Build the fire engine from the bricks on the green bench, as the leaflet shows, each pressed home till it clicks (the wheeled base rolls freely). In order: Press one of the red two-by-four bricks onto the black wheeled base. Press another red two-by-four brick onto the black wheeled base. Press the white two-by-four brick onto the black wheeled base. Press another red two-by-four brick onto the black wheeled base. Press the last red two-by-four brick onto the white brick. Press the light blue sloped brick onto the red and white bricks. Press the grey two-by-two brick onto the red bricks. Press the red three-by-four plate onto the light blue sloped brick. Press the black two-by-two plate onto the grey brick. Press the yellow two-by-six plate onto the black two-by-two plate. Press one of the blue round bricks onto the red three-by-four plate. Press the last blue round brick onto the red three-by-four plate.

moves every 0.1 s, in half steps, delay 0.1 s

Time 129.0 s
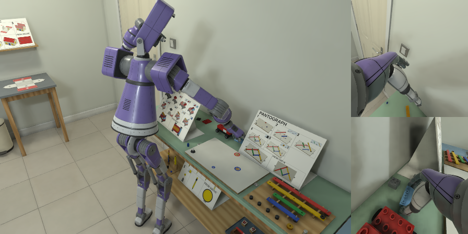C529 R615741611527593527571500429066t515506624i524588626m506587625r490540566e565654559 L484597733576565499504495400096t515512623i521394624m504394625r487393622e403625698

Rt500504500i500496500
Rt499504500i500496500m499495500
Rt499499500i500501500
Ri500501500
Rt500499500m499495500
Rt500501500m499500500
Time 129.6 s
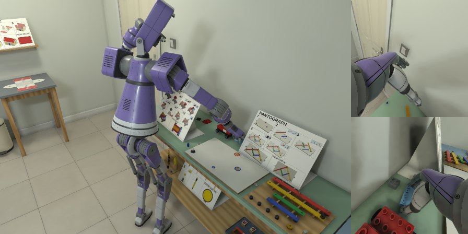C529 R615741611527593526571499429063t515508624i524586626m507586625r490540566e564654559 L484597733576565499504495400096t515512623i521394624m504394625r487393622e403625698

Rt501511500i499495500m499495500r500500499
Rt501521498i499490499m499490499r500500497
R498504502t501526496i499487499m499486498
Ri499487499r500500497
R498502502t502525496i499484499m499484498r500500497
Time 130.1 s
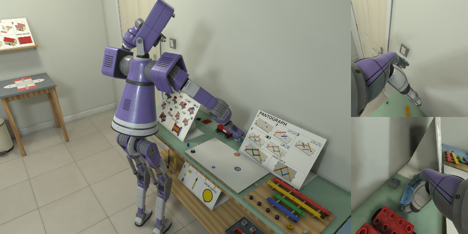C529 R615741611527593526571499429058t515512624i524585625m507585625r490540563e564654559 L484597733576565499504495400096t515512623i521394624m504394625r487393622e403625698

R498488502
R498468502r500500497
R498442502500498504500t502527495
R496422504496496506500i499486498m500486497r500501497
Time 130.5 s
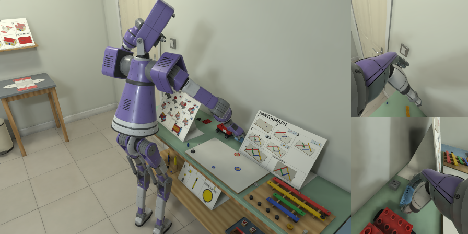C529 R615735611526593527571500430058t515511625i524584626m506584625r490540559e566650556 L484597733576565499504495400096t515512623i521394624m504394625r487393622e403625698

R492408512492490510500
R486402520490482516500
R484406528488470522500i499487499r500501499
R484414532484460524500
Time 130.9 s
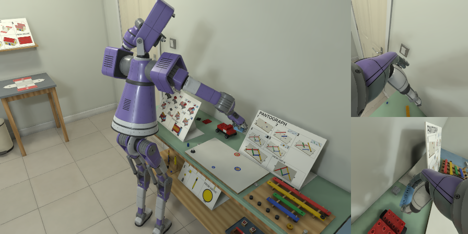C529 R612715615513597523580504440058t515511624i524583625m507583625r490542557e571639552 L484597733576565499504495400096t515512623i521394624m504394625r487393622e403625698

R488432532486454522500
R490450530492450520500
R494468522496446516500
R498480518502444512500
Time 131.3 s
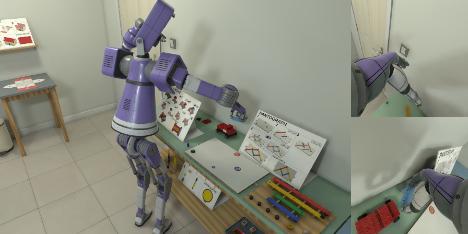C529 R609704621492598516595513471058t515511624i524584625m507584625r490542556e573632549 L484597733576565499504495400096t515512623i521394624m504394625r487393622e403625698

R500494514506446506500
R502504510510448502500
R500514508514446498500
R496522506520448496500
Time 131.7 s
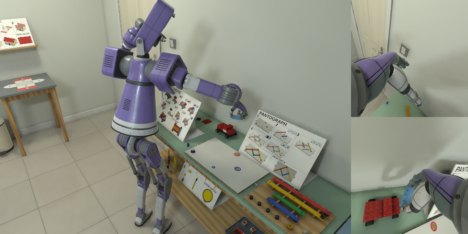C529 R608704624483597517598515512058t515511624i524584625m507584625r490542556e572628544 L484597733576565499504495400096t515512623i521394624m504394625r487393622e403625698

R490534504522450494500
R486542504524452494500
R482550506524458494500
R478556504522468494500t500527495r500501499
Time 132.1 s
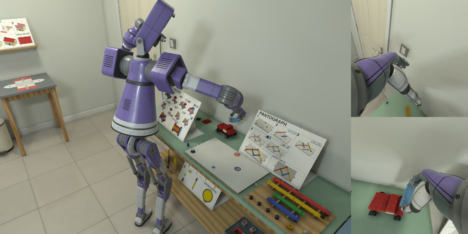C529 R605712626480594526588506547058t515511624i524584625m507584625r490542556e571628540 L484597733576565499504495400096t515512623i521394624m504394625r487393622e403625698

R482554502516480496500
R488542500508490498500
R496522500
hold
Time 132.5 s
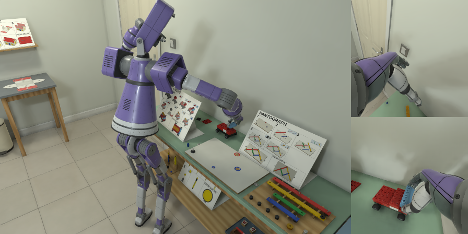C529 R603721626479593531583500556058t514511624i524583625m507584625r490543555e570633541 L484597733576565499504495400096t515512623i521394624m504394625r487393622e403625698

hold
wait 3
Rt503527496
hold
hold
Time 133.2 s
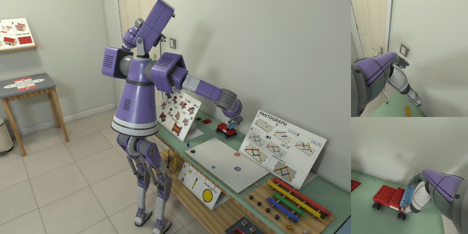C529 R603721626479593531583500556058t514511624i524583625m507583625r490543555e570633541 L484597733576565499504495400096t515512623i521394624m504394625r487393622e403625698

hold
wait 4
R502512500
R504526500
R502532500
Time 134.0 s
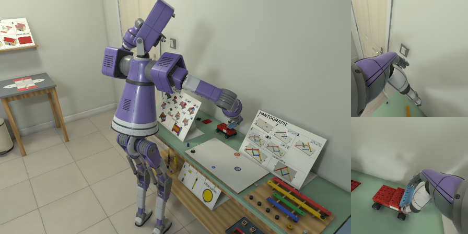C529 R603722626479593531583500556058t515510624i524583625m507583625r490543555e570635542 L484597733576565499504495400096t515512623i521394624m504394625r487393622e403625698

R500526500
R500516502
R498508504
R498506502
